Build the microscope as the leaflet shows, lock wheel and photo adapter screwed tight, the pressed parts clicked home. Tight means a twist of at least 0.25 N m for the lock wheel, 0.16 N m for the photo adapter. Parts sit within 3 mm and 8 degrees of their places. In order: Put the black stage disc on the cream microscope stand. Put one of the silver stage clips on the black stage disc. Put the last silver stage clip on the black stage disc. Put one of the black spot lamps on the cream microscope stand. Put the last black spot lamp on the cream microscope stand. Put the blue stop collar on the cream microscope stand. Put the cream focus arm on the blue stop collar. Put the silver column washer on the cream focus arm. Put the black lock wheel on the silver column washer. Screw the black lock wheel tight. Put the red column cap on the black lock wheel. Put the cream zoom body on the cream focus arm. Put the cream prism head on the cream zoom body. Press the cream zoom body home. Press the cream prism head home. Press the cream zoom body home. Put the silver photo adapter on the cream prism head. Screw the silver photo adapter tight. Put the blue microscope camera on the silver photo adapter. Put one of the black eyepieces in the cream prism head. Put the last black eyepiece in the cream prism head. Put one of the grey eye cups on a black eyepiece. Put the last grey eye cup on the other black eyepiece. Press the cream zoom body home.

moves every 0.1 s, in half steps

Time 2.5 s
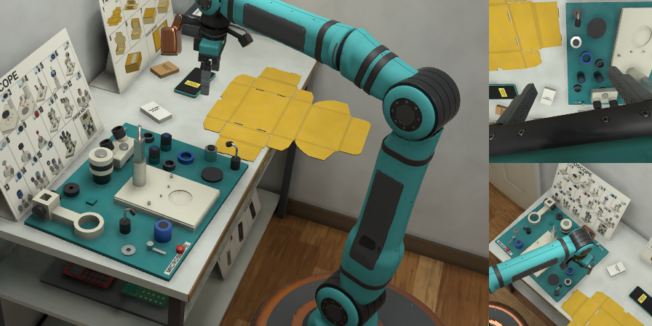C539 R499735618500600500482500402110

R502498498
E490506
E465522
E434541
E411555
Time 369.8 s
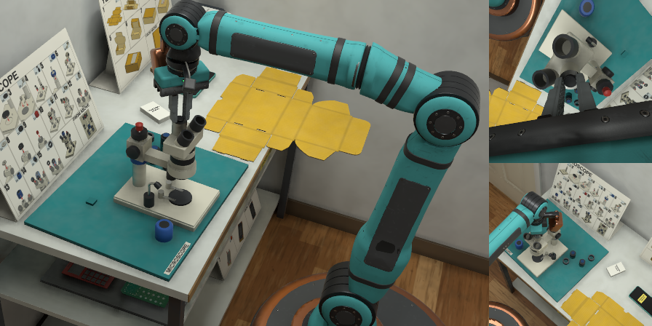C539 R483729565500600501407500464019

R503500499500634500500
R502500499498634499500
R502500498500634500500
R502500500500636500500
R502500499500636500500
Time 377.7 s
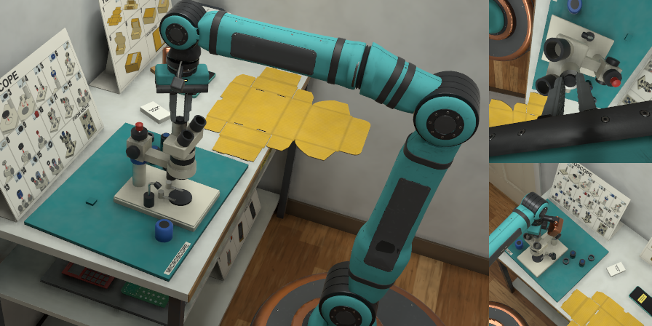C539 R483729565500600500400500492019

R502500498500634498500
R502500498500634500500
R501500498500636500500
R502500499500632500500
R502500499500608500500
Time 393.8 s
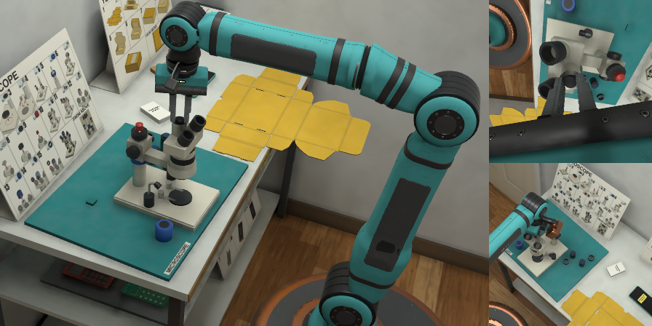C539 R483730565500600501400500497019

hold
hold
hold
R502508500500504500500
hold
R502508500500506500500
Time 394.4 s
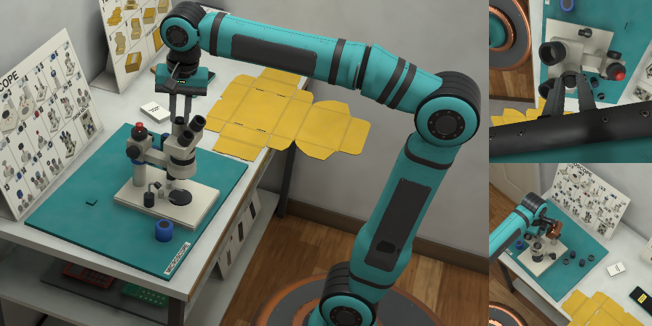C539 R483730565499600501400499499019

R502508500500506500500
hold
hold
hold
R502508500500504500500
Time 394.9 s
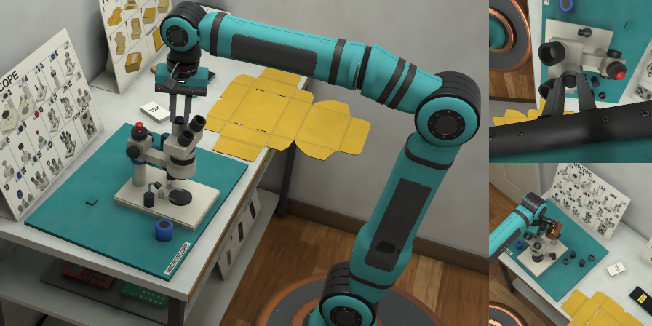C539 R483730565499600501400499501019

hold
R502508500500506500500
R502508500500506498500
hold
hold
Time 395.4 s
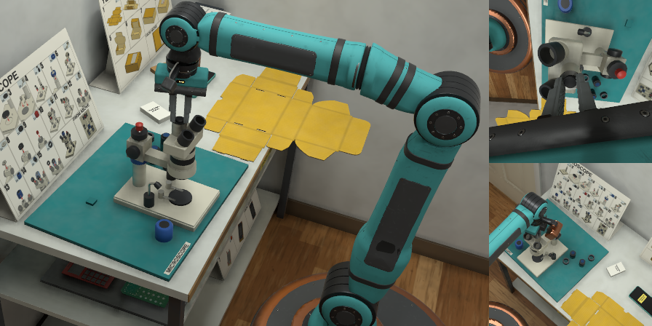C539 R483730565500600501400500503019

hold
R502508500500504500500
hold
R502508500500506500500
R502508500500506500500
hold
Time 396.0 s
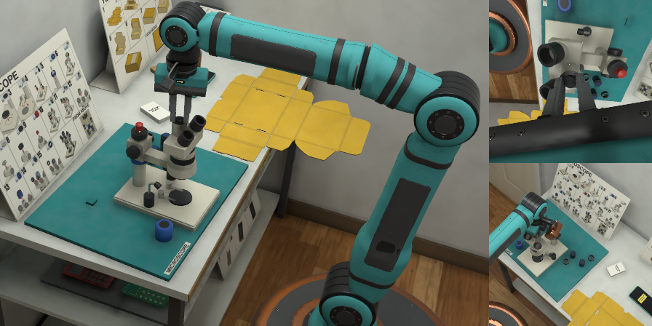C539 R483730565500600501400500505019

hold
hold
R502508500500504500500
hold
R504508500500506500500
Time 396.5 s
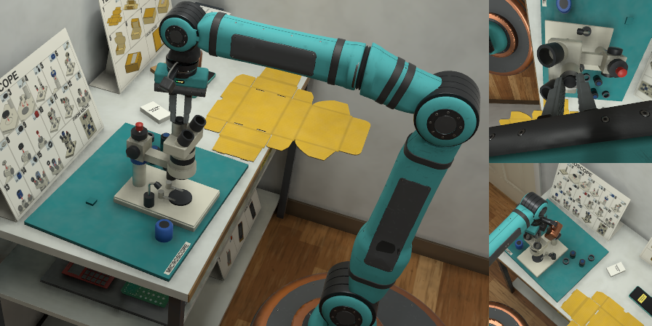C539 R483730565500600501400500507019

R504508500500506500500
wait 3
R504506500
R504502500
R502500500
R502498500500502500523
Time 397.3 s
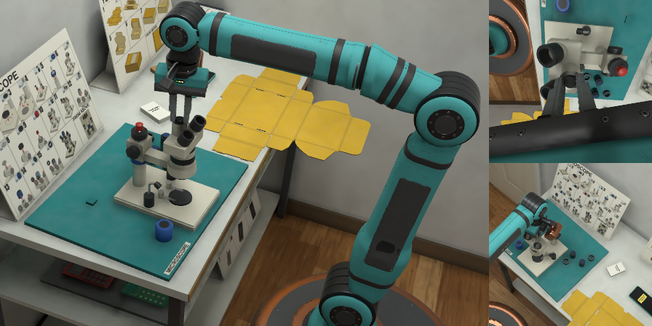C539 R483730565500600501400500509019

hold
R504498500
hold
hold
hold
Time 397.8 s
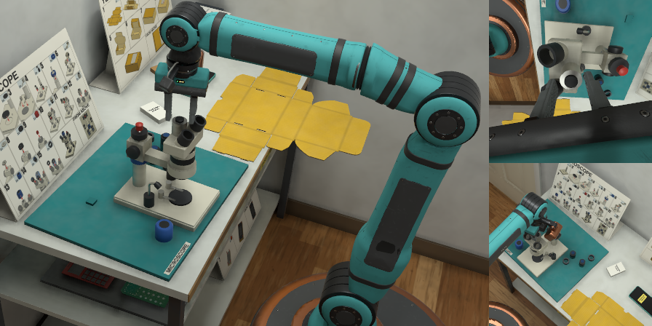C539 R483730565500600501400500510042

R502498500500516500500
R502500500500530500500
R500504500500540500500
R500510500500540500500
R500518498500530500500
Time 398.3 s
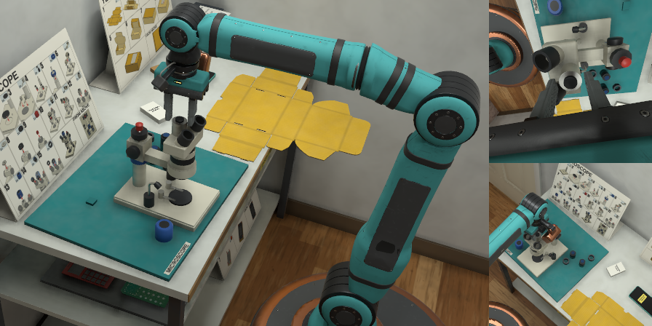C539 R483731565500600501405500530042

R501526498
R502528499
R502524499
R502514499
R502506499
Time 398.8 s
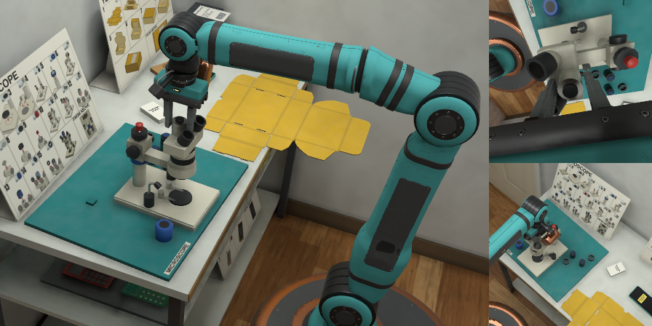C539 R483736565500600501406500535042

hold
hold
hold
R502498499500500500460
R502498499500500500460
R502498499500500500466
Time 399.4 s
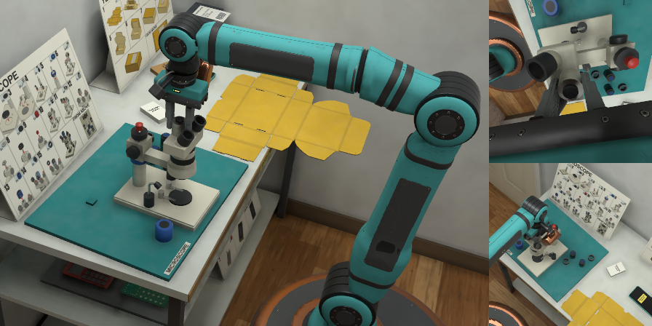C539 R483736565500600501406500535033

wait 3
R502496499
R502492499
R502488499
R502486499
R504482499
R504480499
R504480499
R502482499
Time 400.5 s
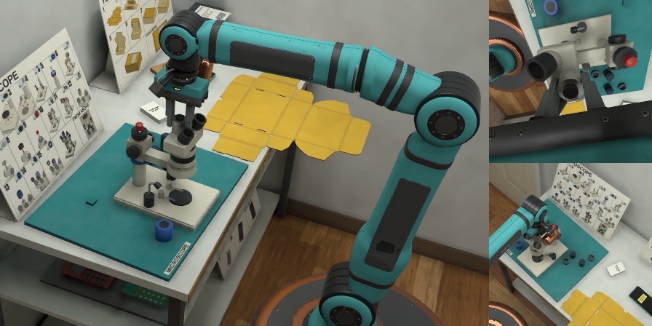C539 R483734565500600501406500535033

R502478499
R502482499
R502488499
R502496499
R502500499
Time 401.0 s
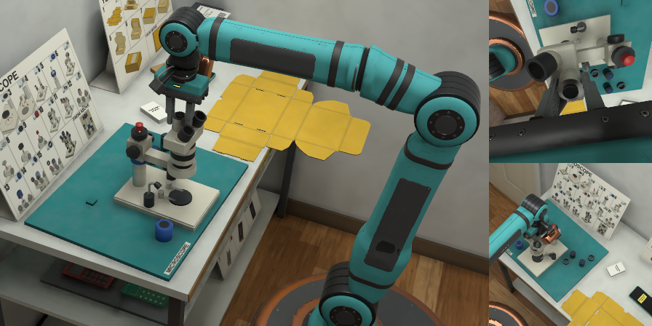C539 R483733565500600501406500535033

R502500499
R502500499
R502500499
hold
hold
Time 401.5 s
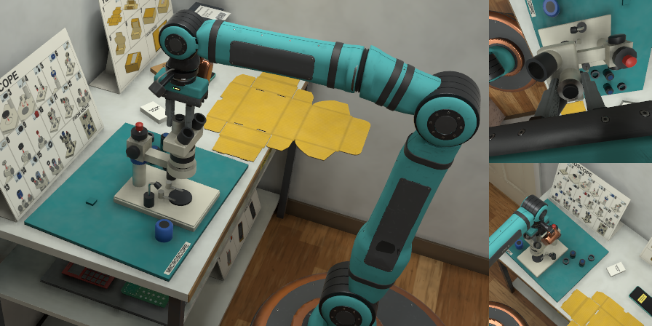C539 R483734565500600501406500535033

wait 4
R504494499
R504496499
R502498499
hold
R502496499
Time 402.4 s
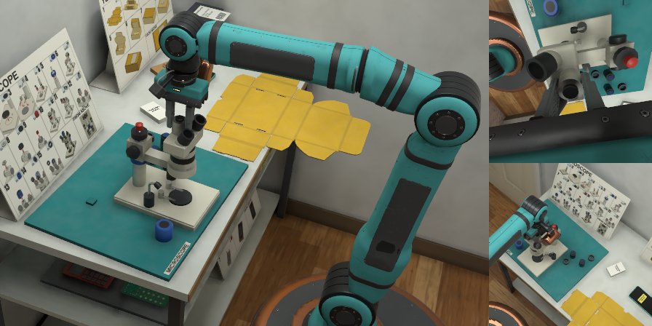C539 R483735565500600501406500535033

hold
hold
R502494499
hold
R502496499
hold
hold
R502498499
hold
R502500499
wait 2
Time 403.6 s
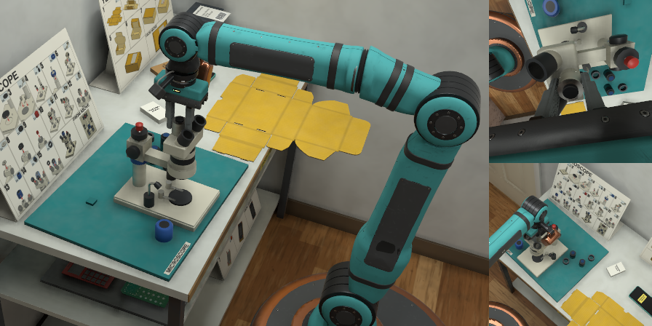C539 R483736565500600501406500535033

R502500499
R502500499
R502502499
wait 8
R502504499
hold
R502506499
R504508499
hold
R502510499
hold
R502510499500502500500
hold
R502510499500504500500
hold
hold
hold
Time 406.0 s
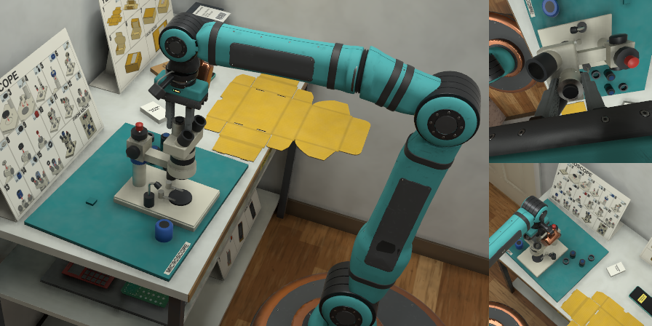C539 R483736565500600501407500535033

hold
R502510499500504500500
R502510499500506500500
hold
R502510499500506500500
hold
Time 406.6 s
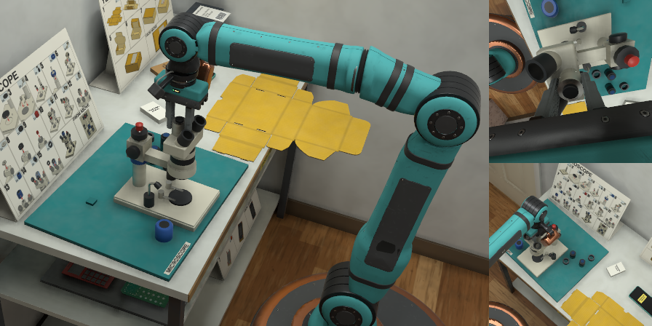C539 R483736565500600501407500538033

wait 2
R502506499
R502502499
R502500499
R502502499500502500514
R502502499500500500508
hold
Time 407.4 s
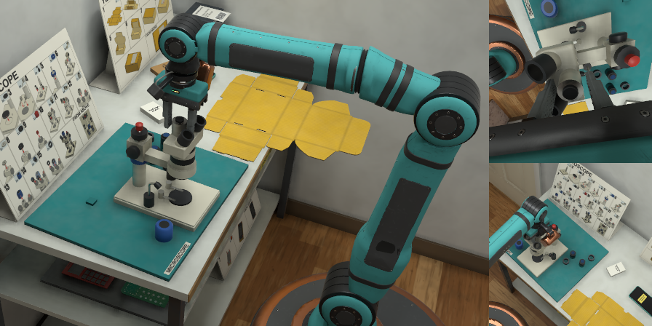C539 R483736565500600501408500538041

hold
hold
hold
R502486499
R503470501
R503448501
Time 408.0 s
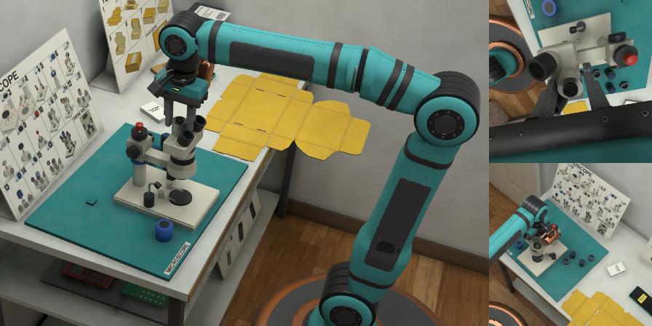C539 R483734565500600501408500538041

R502434499
R501424491500490500500
R499428481500480500500
R497446471500466500500
R497470463500458500500
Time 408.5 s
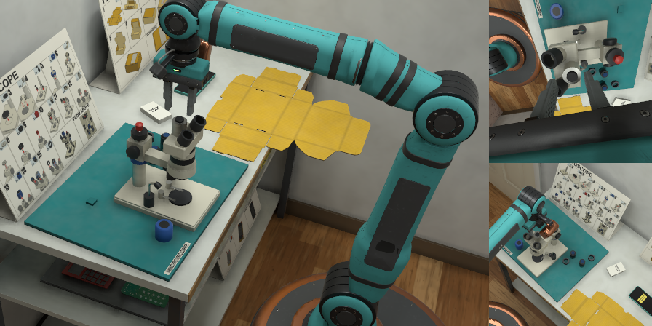C539 R482721562500600501404500527041

R495488458500452500500
R496496458498452500513
R494498456498450500500
R494498458498450500500
R495498456500450500500
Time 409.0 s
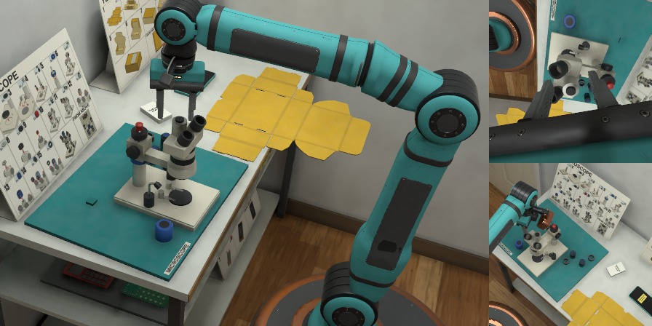C539 R481720554500600501400500492054

R494498456500450502500
R495498457500450502500
R496498458500450502500
R495498457500450500500
R493500458500452500500
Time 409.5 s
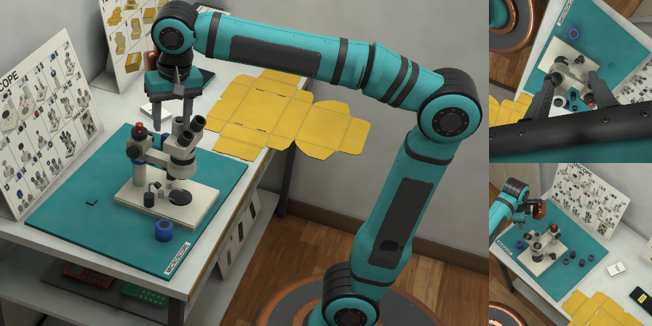C539 R479720545499600501409500458054

R494500456500452500500
R494502459498452499500
R496506460498450499500
R496510461500450500500
R496516463500450500500
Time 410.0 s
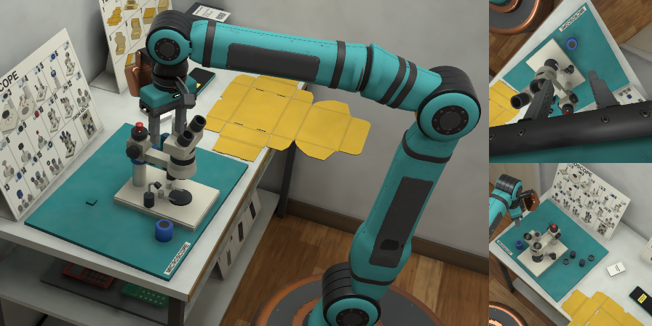C539 R478722537500600501429500429054

R497524468500450500500
R498544474501452499500
R499568483503452497500
R501590492503460498500
R502604499503468498500
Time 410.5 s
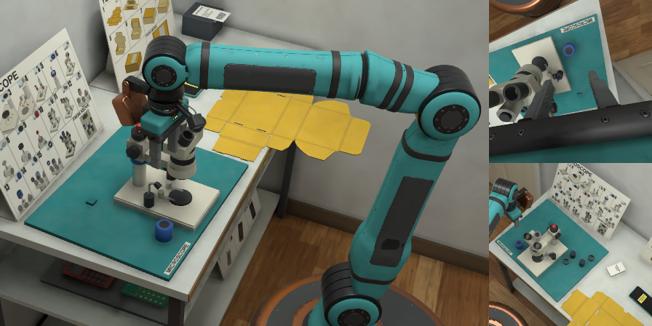C539 R477734533501600503456503410054

R503614501502480499500
R503618501
R503618501
R503618503
R503618503
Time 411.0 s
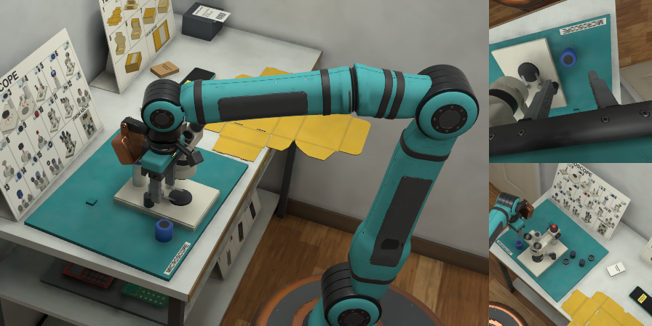C539 R477759533501600503462503408054

R503618503
R505612507
R506604508
R507590512
R506576510
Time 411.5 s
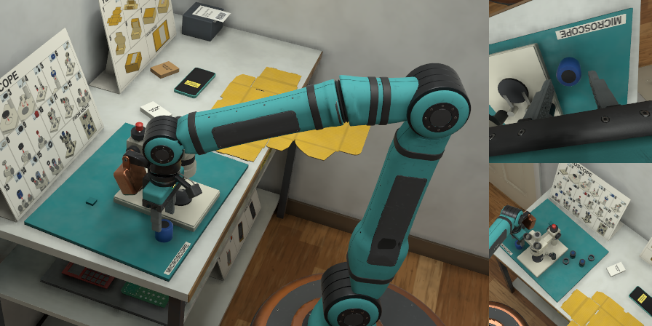C539 R478780535501600503462503408054

R506560508
R504544505
R503526501
hold
R502502499
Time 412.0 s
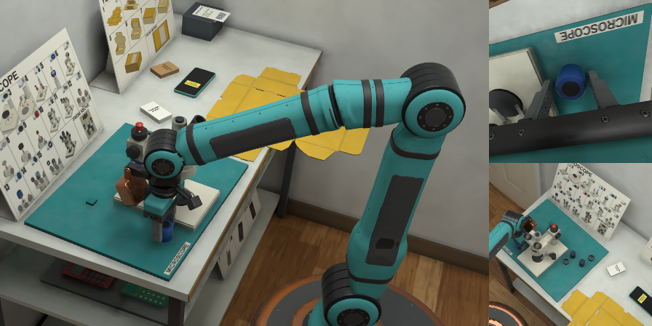C539 R478788535501600503462503408054

hold
hold
R502498499
R501498497500500500460
R501498497500500500460
R502498499500500500460
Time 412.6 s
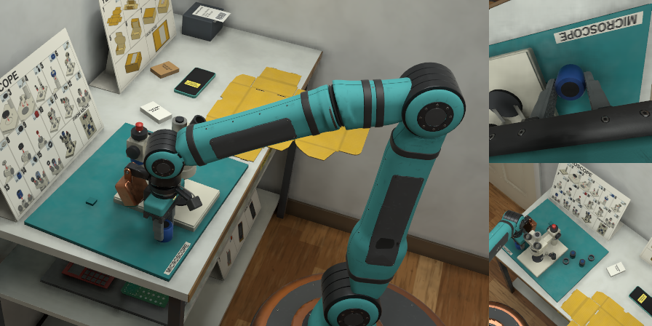C539 R478788535501600503462503408041

R502498499500500500490
R502498499501500502490
R502498499500500500490
hold
hold
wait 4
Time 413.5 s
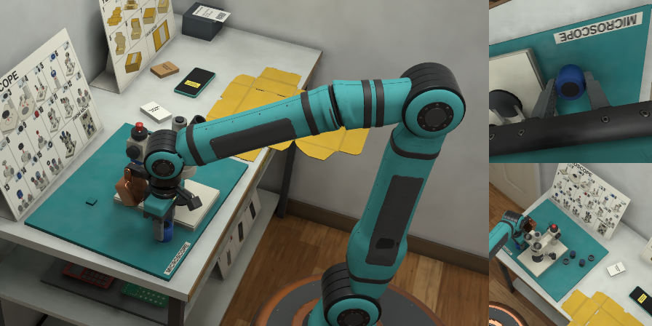C539 R478788535501600503462503408041

R502486499
R501472497
R500448496
R498430494
R497410493
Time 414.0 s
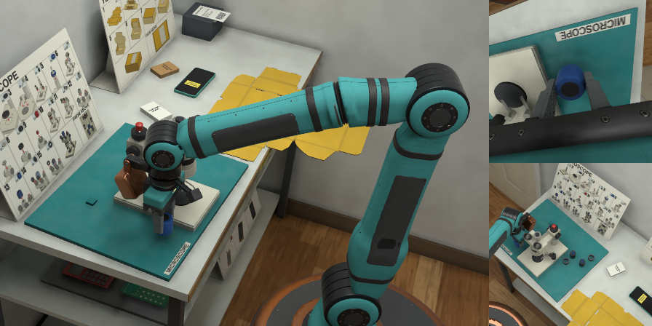C539 R478780534501600503462503408041

R497394493
R500384494
R502380495
R503378497
R501376497
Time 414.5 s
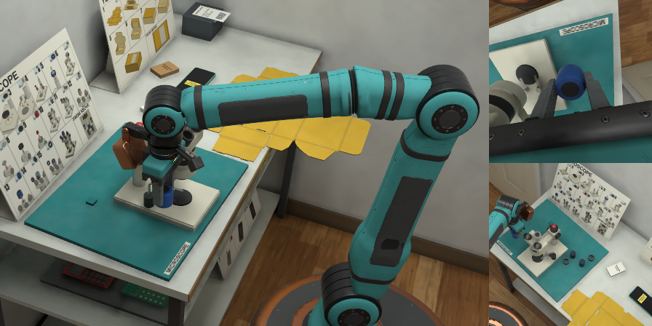C539 R477757533501600503462503408041

R501376497
R502378499
R503378501498500501500
R502380506
R503382512496500502500
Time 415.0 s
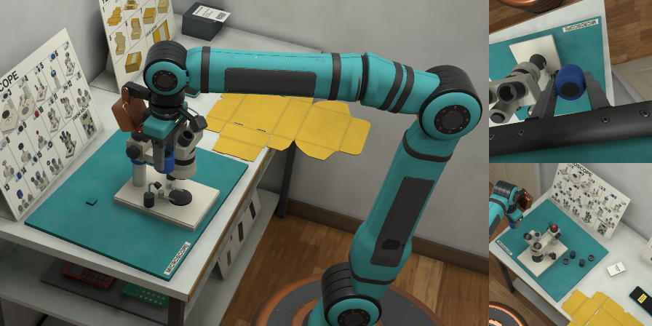C539 R477732533500600502462502408041

R506388524496500502500
R510406550496500502500
R515428578496500502500
R518456601
R522480610
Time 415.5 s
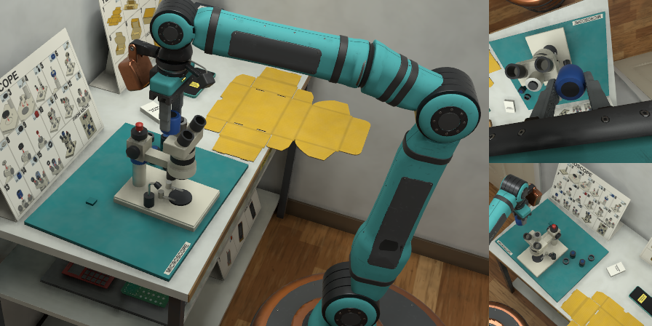C539 R479717546499600499462499408041

R522492610
R520502604
R516516584
R512532560
R508538534
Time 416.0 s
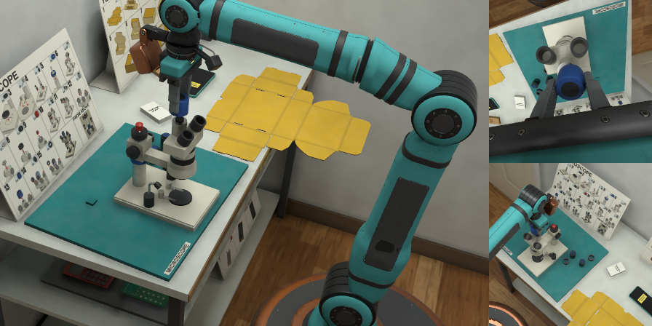C539 R482720564499600499462499408041

R506536515
hold
R503510501
R502502499
hold
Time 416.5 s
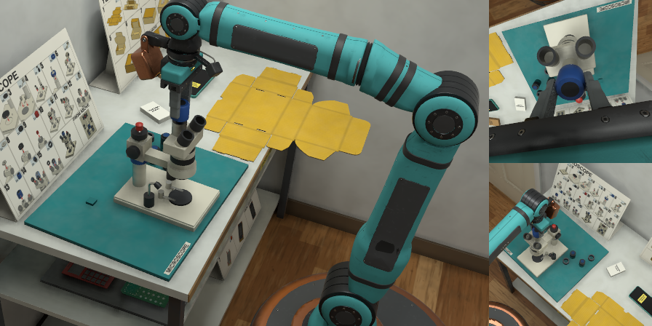C539 R483724565499600500462500408041

hold
hold
R502498499502500499500
R502500499504500498500
R502502499506500498500
hold
